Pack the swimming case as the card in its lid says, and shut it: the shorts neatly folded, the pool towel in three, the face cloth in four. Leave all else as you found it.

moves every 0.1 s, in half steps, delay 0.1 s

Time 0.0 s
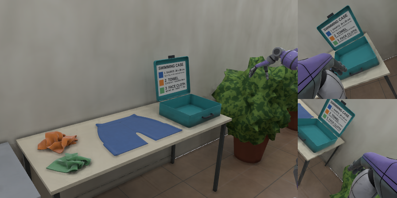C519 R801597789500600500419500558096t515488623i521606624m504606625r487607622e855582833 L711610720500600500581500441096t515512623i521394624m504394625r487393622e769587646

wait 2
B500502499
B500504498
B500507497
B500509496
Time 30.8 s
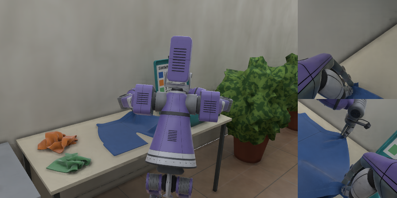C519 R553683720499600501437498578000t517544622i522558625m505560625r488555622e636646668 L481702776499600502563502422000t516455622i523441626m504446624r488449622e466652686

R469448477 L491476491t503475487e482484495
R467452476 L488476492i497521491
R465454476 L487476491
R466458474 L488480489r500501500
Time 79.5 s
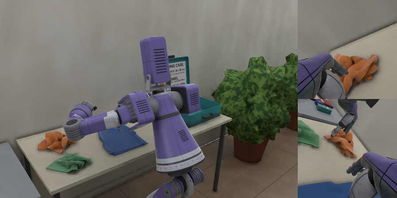C519 R447688656499600500403499524089t515495625i521598627m504601625r487601622e526646701 L393689641499600500588501453085t515502625i521404627m504400625r487400622e413643552

R534512578500526500500t500500499m500496500r500497500e554502521 L551512549500516500500t500500499i500496498m500503500r500503500
R533512575500528500500e553502518 L550512551500516500500
R532514577502528501500t500500499m500497500r500497500 L549514550500516500500t500499499i500503499m500504500r500503500
R534514578502526501500 L550514548500516500500t500499500i500503500m500501500
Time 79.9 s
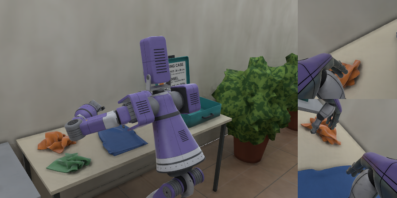C519 R454691673499600500410499543084t515497624i521596627m504597625r487597622e538646706 L404691652499600500582501442085t515502624i521401625m504403625r488403622e412647561

R534512578500526500500t500503500i500501498m500497500r500497500 L551514549502516501500t500492501i500504501m500503500r500503500
R534512578500528500500t500508501i500504499 L552512552502518501500t500498500i500502500r500501500
R534514578501528498500t500502500i500506498e545496509 L550512551500518500500t500495500i500503500m500501500r500503500
R532514577501526498500t500501500i500500499m500498500r500498500e541494508 L549512550500516500500t500487500i500508500m500503500
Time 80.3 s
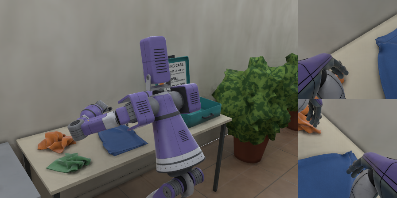C519 R462694690499600500420499560079t515502625i521598626m504594625r488594622e549647708 L415694663499600501574502432077t515498625i521405626m504406625r488405622e413652571

R534512578500526500500t500500499i500494500m500497500r500497500e542496506 L550514551500516500500t500499500i500502500m500503500r500503500
R535512576502526501500t500502500i500497501m500499500r500498500e538498504 L549512550502516501500t500498500i500501500r500502500
R531512575502526501500t500514500i500495501m500496500r500498500 L548512547502516501500t500507500i500499500
R518506543500516500500t499500500i500498499m500499500 L528506528m500501500
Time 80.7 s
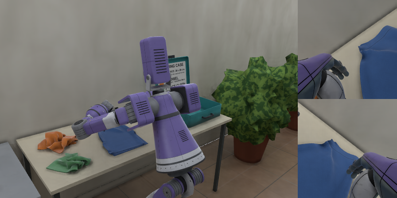C519 R469697707499600501434498575076t515503624i521596626m504592625r488592622e558646709 L425697673498600501565502424070t515493625i521409626m504408625r488408622e415657582

R506502514t500498500i500500499 L509502509
Rt500493500i500500499
Ri500498500
R500502500 L500504500
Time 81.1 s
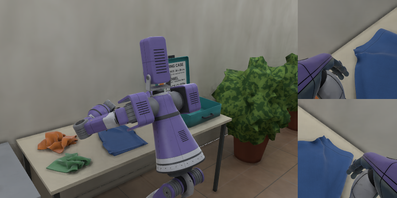C519 R470697710499600501437499578073t515504625i521594626m504591625r488591622e561646709 L428697676498600501563502423073t515497625i521409626m504409625r488408622e416658586

R498516499 L502518501e501500498
R498534499 L504532502
R498540499 L504538502
R501542498 L505542503
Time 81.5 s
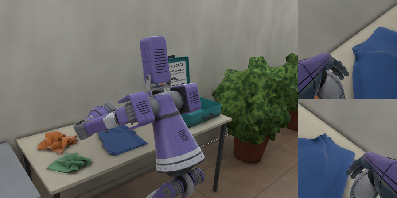C519 R470702710499600501437499578073t515503625i521591626m504591625r488591622e560648709 L428702676498600501563502423073t515497625i521409626m504409625r488408622e416658585

R498540499 L503542504
R498542499 L503540504
R498540499 L504540502
R500538500 L504540502
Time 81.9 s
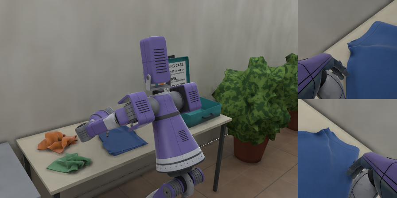C519 R470711710499600501437499578073t515503625i521591626m504591625r488591622e560652707 L429711677498600501563502423073t515497625i521409626m504409625r488408622e418663585

R500528500e499508497 L502530501
R500518500e498502499 L502516501
R500512500i500501500r500499500 L502510501
R500510500t500505500i500498500m500498500r500495500 L500510500
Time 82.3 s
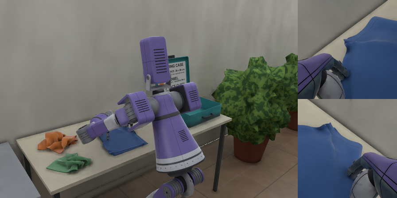C519 R470716710499600501437499578073t515503625i521591626m504591625r488591622e559655706 L429716677498600501563502423073t515497625i521409626m504409625r488408622e420665585

R500510500t500510500i500495500m500497500 L500512500
R500510500t500511500i500494500m500496500 L500510500
Rt500507500m500496500r500496500 L500506500i500499500r500502500
R500504500i500497500m500496500r500495500 Lt500494500i500503500m500502500r500505500
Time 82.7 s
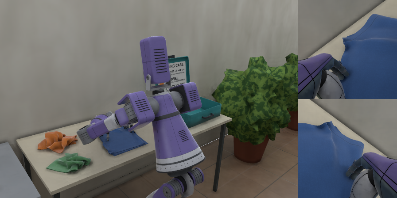C519 R470718710499600501437498578061t515511625i521587626m504587625r488586622e559656706 L429718677498600501563502423073t515497625i521409626m504409625r488408622e420666585

Ri500497500m500496500r500494500 Lt500487500i500507500m500504500
Rt500501500 Lt500484500i500509500m500505500r500504500
Rr500496500 Lt500488500m500505500r500504500
Rm500498500 Lt500493499i500505499m500506499r500507500
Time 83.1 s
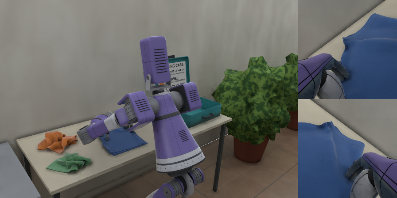C519 R470718710499600501437499578057t515512625i521584626m504584625r488581622e559656706 L429718677498600501563502423057t515487625i521416626m504413625r488414622e420666585

Rt500500499 Li500504499m500507499r500508500
Lt500499499m500506500r500508500
Rm500498500r500498500 Li500502500m500505500r500507500
hold
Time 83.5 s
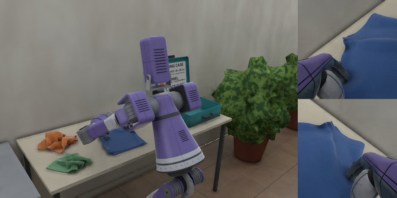C519 R470718710499600501437499578057t515512624i521584626m504583625r488579622e559656706 L429718677498600501563502423048t515483624i521420625m504420625r488423622e420666585

Rt500500501 Lm500502500r500503500
Rt500501501 Li500501500r500502500
L500502500t500501500
R501504498t500499500m500500499r500502500 L500504500m500501500
R500506500m500501500r500505500
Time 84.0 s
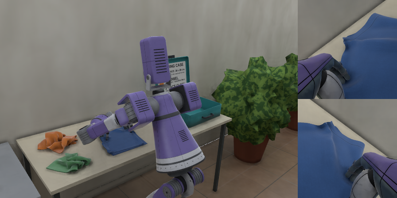C519 R470718710499600501437499578056t515512625i521584626m504582626r488577622e559656706 L429718677498600501563502423046t515483624i521421625m504423625r488427622e420666585

Rt500498500r500506500 L500504500t500503501i500498501m500497501r500496500
Rm500501500r500505500 Lt500508501i500493501m500492501r500489500
Lt500511500i500491500m500489500r500487500
Rt500498500i501500500m500501500 Lt500511500i500491500m500490500r500488500
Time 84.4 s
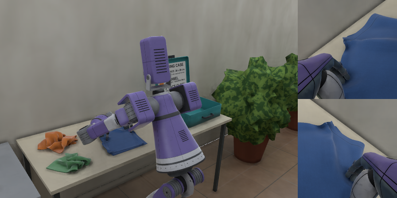C519 R470718710499600501437499578057t515511624i521584626m504583625r488583622e559656706 L429718677498600502563502423050t515485624i521419626m504420626r488423622e420666585

Lt500510499i500493499m500493499
Rr500501500 Lt500508500m500495500
Rt500498500r500502500 Lt500507500
Rt500501500i500498499m500499500r500499500 Lt500501500i500502500m500502500r500502500
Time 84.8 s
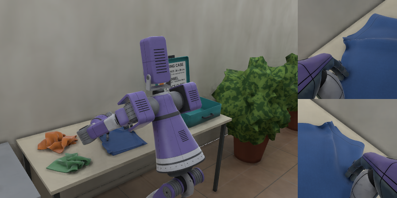C519 R470718710499600501437499578058t515511624i521584626m504583625r488583622e559656706 L429719677498600501563502423069t515494624i521410625m504410625r488411622e420666585

Rt500506500i500497500r500495500 Lt501492500i500505501r500505500
Rt501513499i499494500m500496500 Lt501481499i500511501m500506500
Rt501517499i499492500m500495500r500495500 Lt502472497i500515500m500507500
Rt501518497i500491499m500494499r500496500 Lt502473496i500515499m500509499r500503500
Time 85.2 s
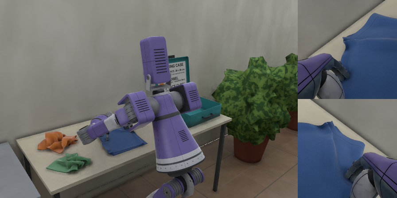C519 R470718710499600501437499578050t515516624i521580625m504582625r488580622e559656706 L429719677498600501563502423056t515486624i521416626m504413625r488416622e420666585

R502504501t501512498i500492499m500494499r500495500 Lt501483497i500512498m500510499r500507500
Rt500505499m500494499r500494500 Lt500495499m500509499r500511500
Rt500499501i500497500m500496501r500494500 Lt499502501m500506500r500511500
Rt499497501i500499500m500497501r500495500 Lt499505502i500502501r500508500
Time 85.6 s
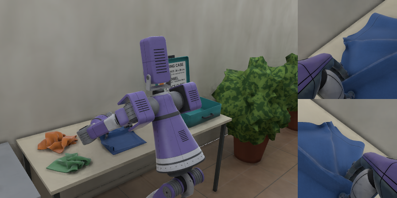C519 R470719710499600501437498578030t516528623i521573625m504575624r488573622e559656706 L429719677498600502563502423025t516467621i521429624m504424624r488424622e421667585

Rt499496501r500498500 Lt499506502i500499501m500501501r500503500
Rt499493501i500503500m500501500r500503500 Lt499511502i500495501m500497501r500495500
Rt499490501i500505501m500503500r500508500 Lt499517502i500490501m500493501r500489500
Rt500490501i500505501m500504500r500508500 Lt499517501i500489500m500492500r500489500
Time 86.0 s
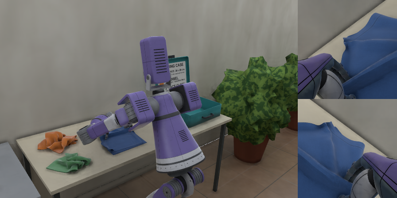C519 R470719710499600501437498578035t515524624i521573625m504575625r488572622e559656706 L429719677498600502563502423033t515474624i521428625m504424625r488426622e421667585

R500504500t500491500i500504500 Lt500515500i500490500m500493500
Rt500492500i500503500m500502500 Lt500513500i500493500
Ri500503500 Lt500510500i500495500
Rt500497501i500501500r500499500 Lt500505500r500501500
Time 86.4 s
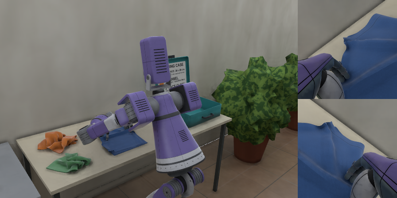C519 R470719710499600501437498578047t515516624i521578625m504578625r488578622e559656706 L429719677498600502563502423057t515488624i521416625m504417625r488418622e420666585

Rt500503500i500499500r500495500 Lt500496500i500501500r500504500
Rt501512499i500494499m500497499 Lt501485499i500507500m500503500
Rt501519497i500490499m500495499 Lt502474496i500514499m500507499
Rt501521496i500489498m500494499r500498500 Lt503468493i500518498m500509499
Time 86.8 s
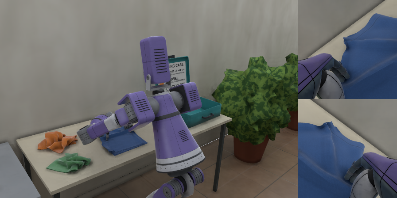C519 R470719710499600501437499578041t515520624i521575625m504577625r488574622e559656706 L429719677498600501563502423050t515483624i521419625m504418625r488421622e420666585

Rt501521495i500488498m500492499r500497500 Lt502474493i500517497m500510498r500505500
Rt501510498i500492499m500494500r500495500 Lt500490498i500510499m500508500r500508500
Rt500502500i500496500 Lt499501501i500504499
Rt499494502i500501501m500500501r500499500 Lt499509504i500498501m500500501r500503499
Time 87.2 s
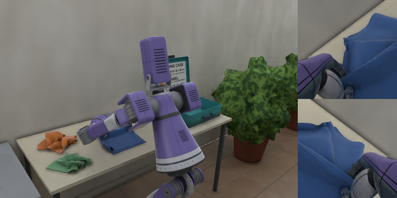C519 R470719710499600501437498578014t517538620i521565624m504570624r488570622e559656706 L429719677498600502563502423011t517458619i521434624m504429624r488427622e421667585

Rt499488503i500505501m500502501r500503500 Lt498517505i500493502m500496501r500498500
Rt499485503i500507501m500503501r500504500 Lt498521504i500490502m500495501r500495500
Rt499486503i500507501 Lt499519503i500491501m500495501
Rt499489502i500506501m500502501r500502500 Lt499516501i500492500
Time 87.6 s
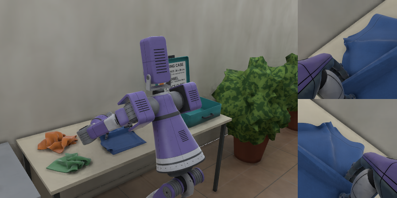C519 R470719710499600501437498578029t516527623i521570625m504572625r488572622e559656706 L429719677498600502563502423032t515474624i521428625m504426625r488425622e421667585

Rt499491501 Lt500511500m499498500
Rt499493501 Lt500509500i500496500
Rt500499500i500501500r500498500 Lt500500501i500502500m500502500r500502500
Rt500508499i500497499m500498499r500495500 Lt501489500i500505500r500505500
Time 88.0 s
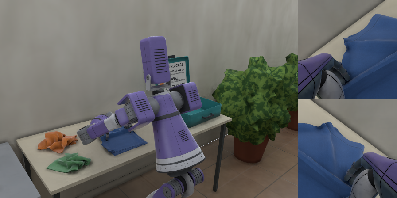C519 R470718710499600501437498578039t515519625i521573625m504573626r488573622e559656706 L429719677498600502563502423047t515485624i521422625m504424625r488424622e421666585

Rt501515498i500493499m500496499 Lt502477496i500511499m501506499
Rt502521495i500490498m500495498 Lt503467491i500516497m500508498
Rt502523493i500488497m500494498r500498500 Lt502473491i500515496m500509497r500504500
Rt501518494i500490497m500493498r500497500 Lt501488496i500509498m500507499r500505500
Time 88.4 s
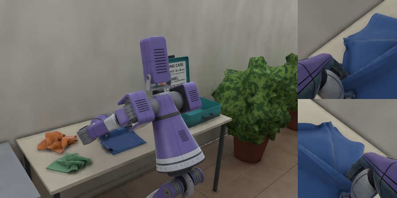C519 R470719710499600501437499578018t516535622i521566624m504570624r488568622e559656706 L429719677498600501563502423012t517460620i521435624m504431624r488429622e421667585

Rt500507498i500495499m500496500 Lt499502502i500503500r500506500
Rt500502500m500497500r500498500 Lt499505503i500501501m500502501
Rt500501500i500496500r500498500 Lt498508504i500499501m500500501r500501500
Rt500499501i500497500m500497500r500497500 Lt498513504i500496501m500497501r500497500
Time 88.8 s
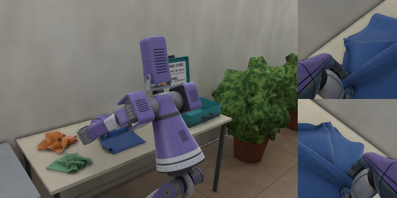C519 R470719710499600501437498578010t516540621i521564624m504567624r488565622e559656706 L429719677498600502563502423008t517459620i521437624m504435624r488435622e421667585

Rt499497501i500499500m500498500 Lt498515503i500494501m500496501r500495500
Rt499496502i500500501m500499501 Lt499514502i500494501m500496501
Rt499495502i500501501r500499500 Lt499512502i500495501m500497501
Rt499497501 Lt499507502i500499501m500500501r500502500
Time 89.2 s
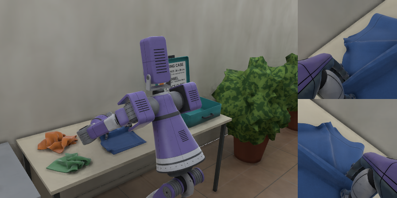C519 R470719710499600501437498578014t516536622i521564625m504566625r488562622e559656706 L429719677498600502563502423026t515473624i521432625m504431625r488430622e421667585

Ri500499500m500499500r500498500 Lt500496500i500501500m500501500r500506500
Lt501488498i500505499m500503499
Rt500498501i500501500 Lt501482495i500508498m500505498
Rt500500501i500499500 Lt501483495i500509498r500502500
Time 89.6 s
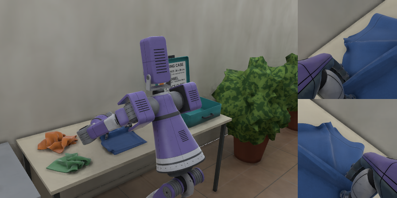C519 R470719710499600501437498578015t516534623i521563625m504566625r488561622e559656706 L429719677498600501563502423021t516469624i521434625m504432625r488435622e420666585

Rt500505499i500497499m500497500 Lt501483494i500509497m500505498
Rt501511496i500494498m500496499 Lt501489496m500504499r500502500
Rt500510497m500496499r500499500 Lt500494498i499505499m500503500
Rt500510497i499494499m500496499 Lt500493498i499506499m500503500r500502500
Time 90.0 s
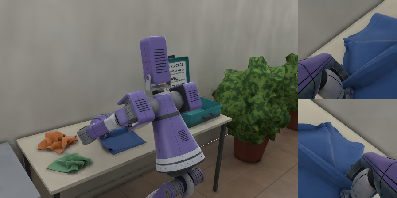C519 R470718710499600501437498578011t516537622i521562624m504564625r488560621e559656706 L429719677498600502563502423005t517458620i521439623m504437623r488437622e421667585

Rt501516494i499490497m500494498 Lt501489496i499509498m500504499
Rt502521491i499487496m500492498 Lt501485493i500512496m500506498r500502500
Rt503523489i499485494m500491497r500499500 Lt502483492i500513495m500506498r500502500
Rt503523489 Lt502482492i500514495m500506498r500502500
Rt503523489i500484494m501492497 Lt502481491m500506498
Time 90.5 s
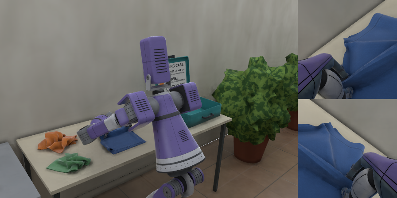C519 R470718710499600501437498578006t515540622i520561624m504562625r488558621e559656706 L429719677498600502563502423002t517456621i521439624m504439624r488440622e421667585

Rm501492497r500499500 Lt502480491i499515495m500507498r500502500
hold
Rt503524489m500491497 Lt502480490i499516494
Lt502479490i499517494m501508498r500502499
Ri498484494r500499500 Lm501508497
Rt503524488i498483494
Rm500491496r500498500 Lt502478489i499518493m500508497r500502500
hold
Li500518493
Rt503525488i500482494 Lm501508497
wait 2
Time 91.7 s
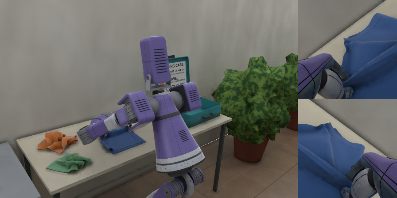C519 R470718710499600501437498578005t515541622i520561625m504561625r488557622e559656706 L429719677498600502563502423001t517456621i521439625m504440625r488444622e421667585

Rm501490496 Lr500501500
Li499518493
hold
Rt503526487r500498500
R502506501i499482493 L500502500t502477489
R503500499 L500496500
R503494499 L500490500m500509497
R502490501 L499488502t502477488i499519493m500509496r500501500
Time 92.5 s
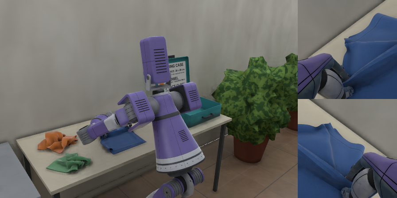C519 R470718710499600501437498578005t515540622i520560625m504560625r488556622e559656706 L429718677498600501563502423001t517456622i521439625m504440625r488444622e420666585

R499484502 L499484502m500510496e492486503
R499476502 L500476500r500502500
R500468500 L500468500t502476488i498519492
R500466500 L500466500
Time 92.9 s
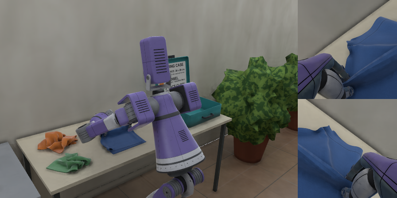C519 R470714710499600501437498578005t515540623i520560625m504560625r488556622e560654707 L429714677498600502563502423001t517456622i522440626m503441625r488445622e419664586

R500466500 L500466500i498520492
R500468500 L500468500m501509496
R500466500e501478507 L500468500
R500468500 L500468500498500499500
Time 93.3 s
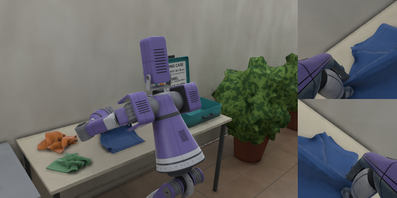C519 R470707710499600501437498578005t515540623i520560625m504560625r488556622e560652708 L429707677498600502563502423001t517456622i521439626m503441625r488446622e418662586

R502468501 L500466500
R500468500 L500466500
R500466500 L498468499
R500466500 L498468499
